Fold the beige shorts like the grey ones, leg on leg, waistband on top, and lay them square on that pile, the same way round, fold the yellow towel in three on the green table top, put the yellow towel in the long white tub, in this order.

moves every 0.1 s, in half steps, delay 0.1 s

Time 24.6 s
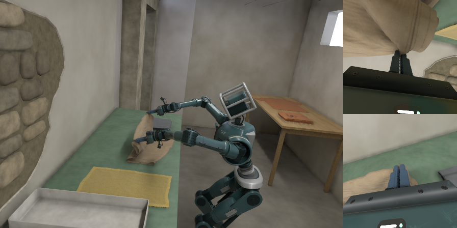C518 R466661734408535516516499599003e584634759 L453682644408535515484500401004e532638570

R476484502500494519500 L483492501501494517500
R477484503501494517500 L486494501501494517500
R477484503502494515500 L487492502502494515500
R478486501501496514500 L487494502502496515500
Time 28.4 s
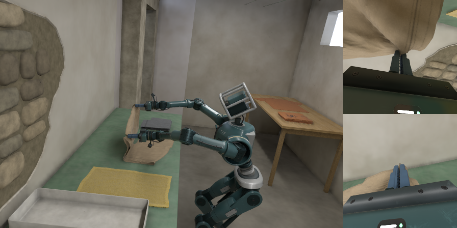C518 R440649736401513509509500600003e568637748 L439676645401514509491500400004e531641581

hold
hold
hold
hold
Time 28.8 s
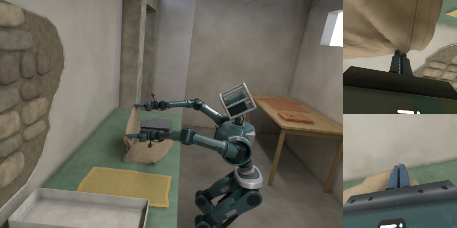C518 R440649736401513509509500600003e568637748 L439676645401514509491500400004e531641581

hold
hold
hold
hold
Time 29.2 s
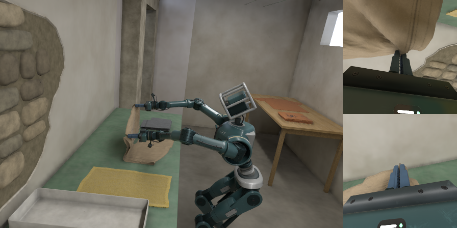C518 R440649736401513509509500600003e568637748 L439676645401514509491500400004e531641581

hold
hold
hold
hold
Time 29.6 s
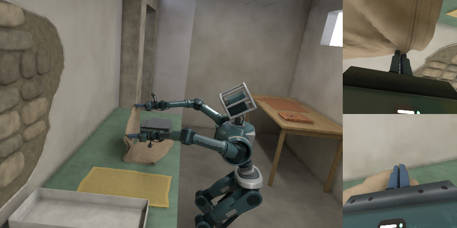C518 R440649736401513509509500600003e568637748 L439676645401514509491500400004e531641581

hold
hold
hold
hold
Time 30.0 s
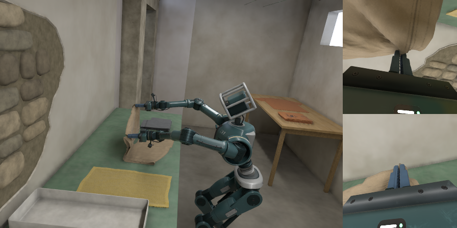C518 R440649736401513509509500600003e568637748 L439676645401514509491500400004e531641581

hold
hold
R502500501
R507500500 L504500500
R514502499 L510502499
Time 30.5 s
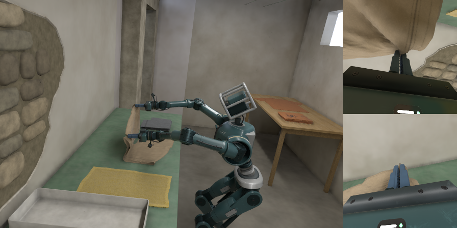C518 R440649736401513509509500600003e568637748 L439676645401514509491500400004e531641581

R520502498 L513502498
R523504497 L513504498
R523506500 L514504497
R524508498 L515504498501500498500
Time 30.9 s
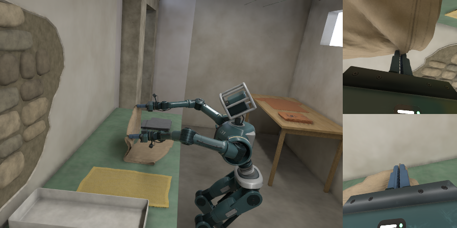C518 R444650735401513509509500600003e571638751 L442676645401514509491500400004e531640580

R526508499498500499500 L515504498
R527510498 L517506499
R529514499 L517508499
R529518499 L515508498
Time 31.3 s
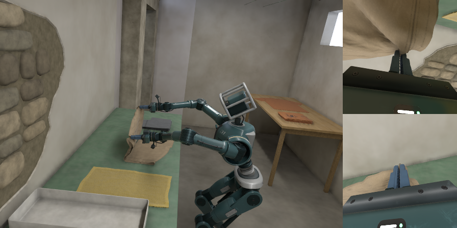C518 R450652735401514509509500600003e575639755 L445677645401515509491500400004e531640578

R530522497 L517510499
R532526498 L517512499
R532530498 L517514499e502494501
R533532496e521552524 L515514498e502490504
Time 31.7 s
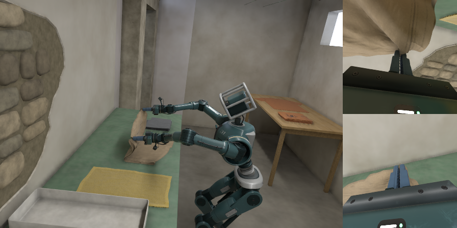C518 R456656735401514509509500600003e580642759 L449679644401515509491500400004e531640577

R530532497e519584523 L517512499e501492505
R528532500e519600519 L515512498e502494501
R526530499e518604509 L514512499e502494504
R528526500e518606501 L513510498e501492505
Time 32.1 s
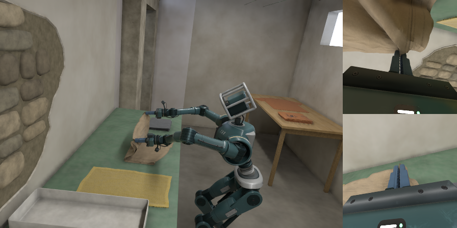C518 R463663733401515508509500600003e584657763 L452682644401515509491500400004e531638577

R527526502e520604493 L515512498e501494505
R528528503e522598487 L517512499e501496503
R531532502e524588484 L517514499
R533532503499502497500e526566488 L517514499499500497500
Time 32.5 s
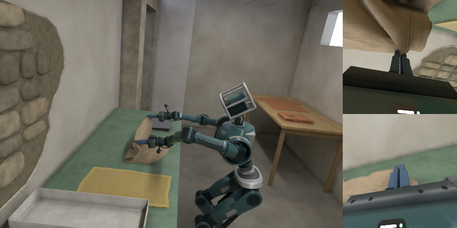C518 R469670733401515508508500600003e588679762 L456685643401515509491500400004e532637578

R531530502e526546492 L515516498500500496500
R529528499499500497500e525536494 L515514498500500496500
R529530499500500496500e525534494 L517514499500500496500
R529530499499500495500e524534491 L515512498500500496500
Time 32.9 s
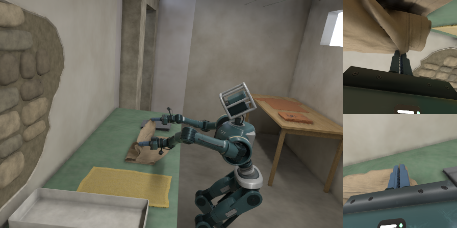C518 R476676733402516509509500600003e594690760 L459688643402517509491500400004e532638578

R527528498e524532491 L515512498500500496500
R524528498499500497500e524530491 L514512497500500496500
R523526500500500496500e522528490 L514512499500498496500
R523524500500500496500e521526489 L513510498499498497500
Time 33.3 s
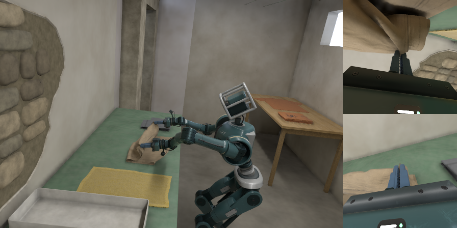C518 R482682733402519508509500600003e599697758 L462691643403520510490501400004e532638577

R522522499500500496500e520524491 L512512500499500497500
R518520497e517522491 L511510497499500497500
R517520499499502497500e517520491 L511510497499500497500
R516518500499502497500e517516491 L508506498499500497500
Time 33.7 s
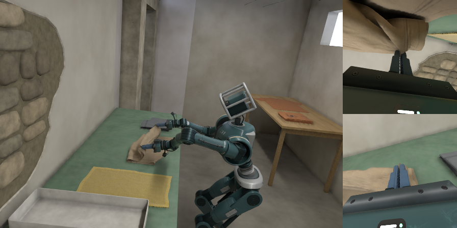C518 R486687732403522508508500600003e603702756 L465693642403523509491501400004e532638577

R513514501499500497500e514512492 L507506500499500497500
R507508500 L504504500
hold
hold
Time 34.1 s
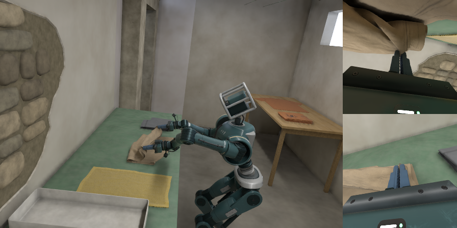C518 R489690732403524509509500600003e606705755 L467694642403524509491500400004e532638576

hold
L500500500
R502502501
R506506501501500498500 L505504499499500497500
R511512502500500496500 L511508497500498496500
R515516502500500496500 L514512497500498496500
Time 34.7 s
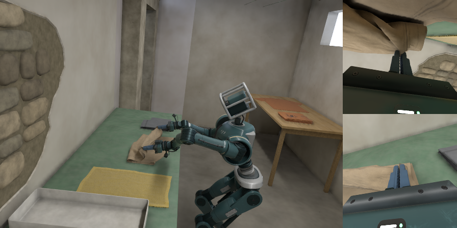C518 R490691732404525509509500600003e607705755 L467695642404525509491500400004e532638576

R518518501500500496500 L514514497499500495500
R517520503499500495500 L514514497499500495500
R517520503499500495500 L514514497499498495500
R515516502500500496500 L513512498500498496500
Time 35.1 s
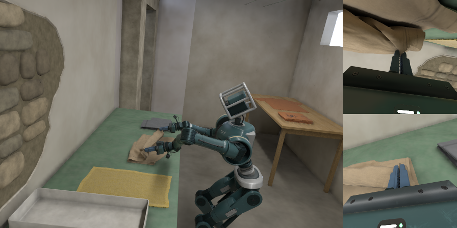C518 R493695733405529508509500600003e610704756 L470698642405529509491500400004e531638576

R512512503502500497500 L510508499
hold
L501502498498500499500
hold
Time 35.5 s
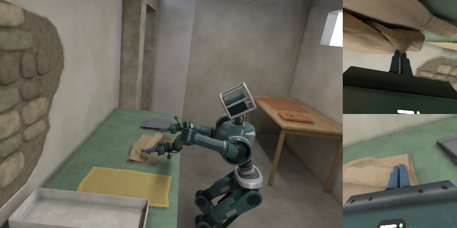C518 R495698733405530508508500600003e613703757 L472700641405531509491501400004e531639576

L499500497
R500500500500500500536 L499500497500498500536
hold
hold
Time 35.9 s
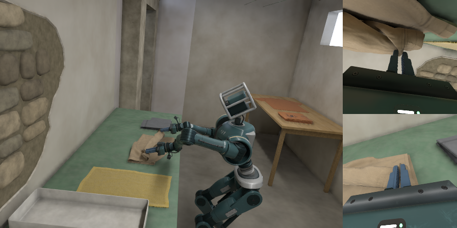C518 R495698733405530508508500600010e613703757 L472700641405531508492500400015e531639576

hold
hold
hold
hold
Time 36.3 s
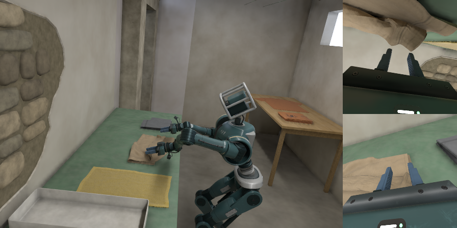C518 R495697733405530508508500600039e613703757 L472700641405531508492500400040e531639576

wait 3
R509500501499502497503 L510500499501500498503
R519500500499502495506 L519498500500500496505
R527498498499500495500 L526496499500500496500
R528496496499500495503 L529494499499502495504
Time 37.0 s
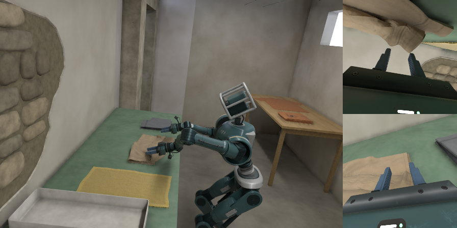C518 R497697733406532509509500600045e614702758 L474700641406532508492500400045e532638575

R530492497499500495500 L530492497499500495500
R530490497500500493503 L530490497500500493503
R529486499500500488500 L529488499500500488500
R527484498500500481503e495466520 L527482498499500483500
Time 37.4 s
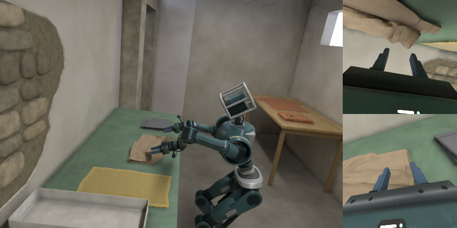C518 R504696732407536509509500600051e618698761 L481698641407537508491500400052e533635574

R525478497498500476500 L524476498497500477500
R524474496498500473500 L523468497498500473505
R522468499498500473500 L520462498498500473500
R520464498497500475504 L520458498498500473500e522458483
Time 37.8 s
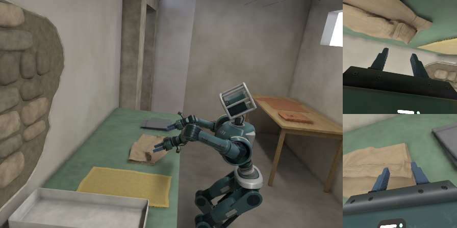C518 R509691732414551508510500600054e615690765 L486693640414551508491500400057e536629570

R517462499498500476500 L517458499498500476500e523460486
R514462499499500478500 L514458499499500478503
R510466499498500480500 L510462499500500481500
R507470500498498485500 L507466500499500483500
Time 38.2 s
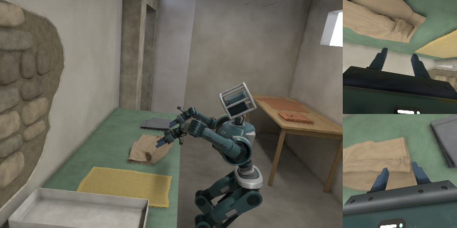C518 R513683731425565507510500600058e607684767 L490684640425565507491500400060e540621566

R503482499499498490500 L504480500
hold
R500502500
hold
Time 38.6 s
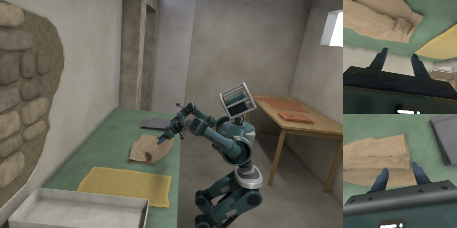C518 R514679731430572506509500600058e601682766 L491679640430571507491500400060e542619565

hold
hold
L498500499
hold
L498502499
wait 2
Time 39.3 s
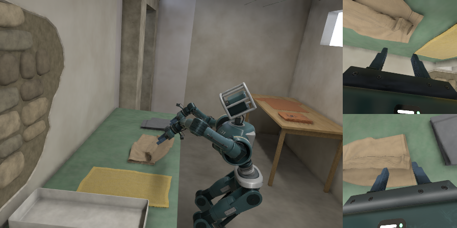C518 R514679731430571506509500600058e602682766 L491679640430571506491500400060e542619565

hold
B502501496
B507506485
B514513469
R498500499 L498500499 B521519453
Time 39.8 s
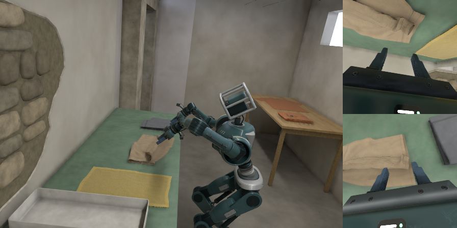C518 R515679733430571507511500599058e603682766 L490679641430571508489500401060e539619566

B527523440
B530526433
B532527430
B531526432
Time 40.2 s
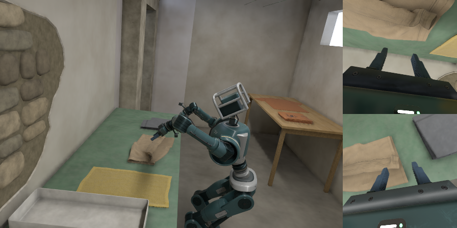C518 R520679742432571519527500596058e613682760 L480679656432571519473500404060e517619573

B528523438
B522519449
B516515462
B509509479
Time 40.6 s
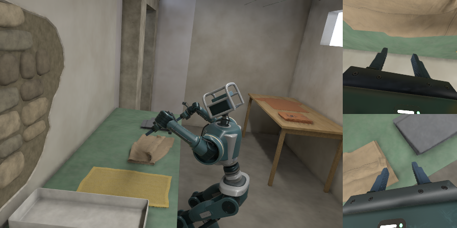C518 R528679751437571531544500590058e622682752 L473679674437571531456500410060e494619586

hold
hold
hold
hold
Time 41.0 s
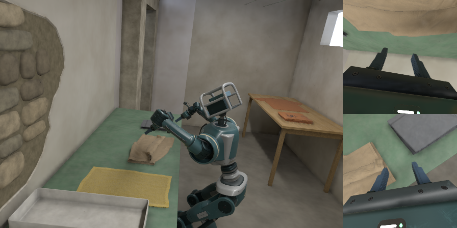C518 R530679753438571533547500588058e624682750 L472679678438571534452500412060e489619589

hold
hold
R493500496498504499500 L501500498501494498500
R488500493495508497500 L500500496501488494500
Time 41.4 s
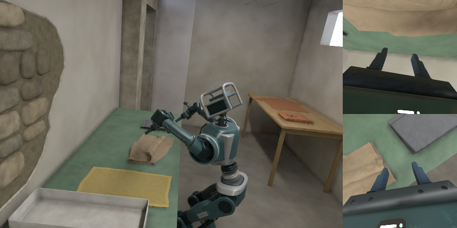C518 R530679753438571533548500588058e624682750 L472679678438571533453500412060e489619589

R485500491495510497500 L500500496502486492500
R484500488495510497500 L499500495502484492497
R482502487493512496500 L499502495502484492500
R479502488491512495500 L499502495502482492500
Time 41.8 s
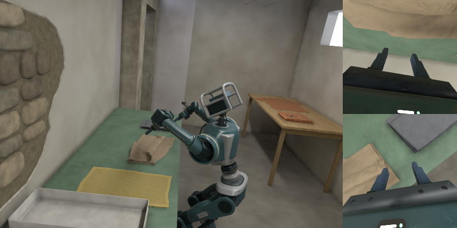C518 R526679751443574535554503584058e616683751 L472679677438574528463504407057e490619590

R479502488493512496500 L500502496502482492500
R480500486493514496497e456492499 L500500496503480490500
R479500485491514495500e456486499 L500502493503478490500
R479500485492516493500e456484499 L500502493503478490497
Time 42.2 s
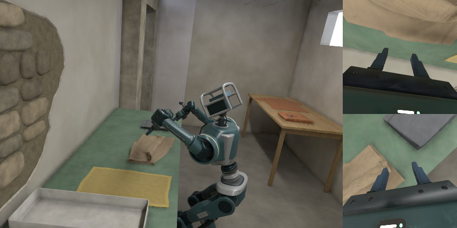C518 R522679748449578536562505578055e606683750 L472679676440577521477508403057e490619592

R479502485492516493500e459482499 L501502494503478490500
R477502484491516495500e465480500 L500502493504478489500
R477502484491516495500e465474500 L499502495504476489500
R477502484490516494497e466474498 L499502495504474489500
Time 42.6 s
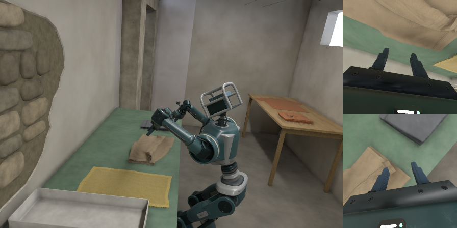C518 R517680744457582537572507570055e597679750 L472680674444582513494512401054e490619594

R476504486490516494500e465476496 L501504494504474489500
R477504484490518494500e465472496 L500504493504474489497
R477504484490518494500e464470495 L500504493504474489500
R477504484490518494497e465470493 L499504495505474487500
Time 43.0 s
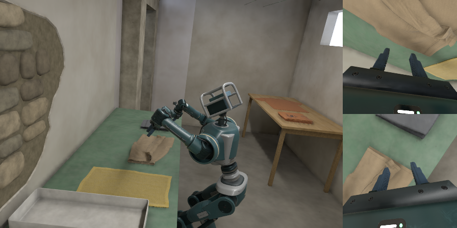C518 R512681741466587536580508559052e589673750 L472681673449586505515515402051e490620596

R477504484490520494500e464470490 L500504496504472486500
R477506484490520494500e467470489 L500506496504472486497
R477506484488518493500e471474490 L501506494505472487500
R477506484488518493497e468472488 L500506493505470487500
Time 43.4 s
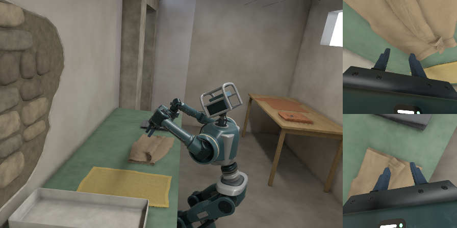C518 R507682738475591533589507546049e582667748 L472682672458591498536515408048e490622598

R479506485488520493500e474472489 L499506495505470487500
R479506488490520494500e475476487 L500508496504472486497
R480506486490520494500e473474486 L500506496504470486500
R480510486488520493500e473476486 L500508496505470487500
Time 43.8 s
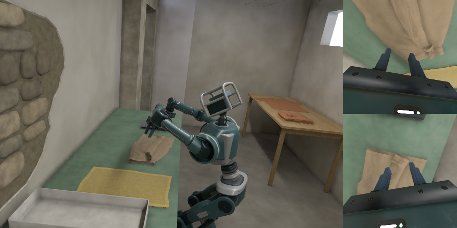C518 R502683735485595528595506532046e575661745 L472683670468595493557513419045e489623599

R480508486488520493500e474474485 L499508497505470487500e500508500
R482504487488522493496e477472484 L499506497505470487500e496510502
R484508488488522493500e477474484 L502508497505470484500
R483510490488520493496e481478484 L500508496505470484496
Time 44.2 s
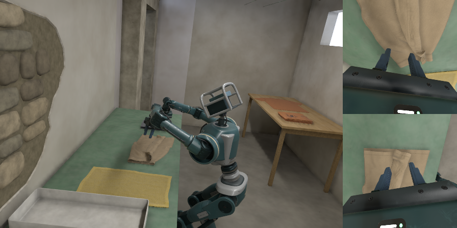C518 R498685732494597521599502516042e570655742 L472685670480598491575509434045e488626600

R486510489490520494500e481482484 L499508497505470487500
R486508489490520494500e480480483 L499510497505470487500
R486508489488520493500e478480482 L501508498505470487500
R487510490489520491497e481480481 L499510497504470486497
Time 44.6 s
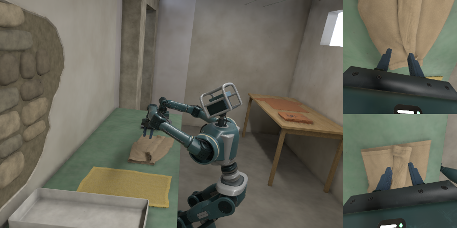C518 R495687730502599514600498500041e566651738 L472686669493599491588502453041e487629599

R489510491489520491500e485482482 L501512498504472486500
R490508494490520494500e484486484 L501510498505472487500
R491510492490520494500e481498484 L500508500505470487500
R492508493490520494500e485504486 L500510500505472487500
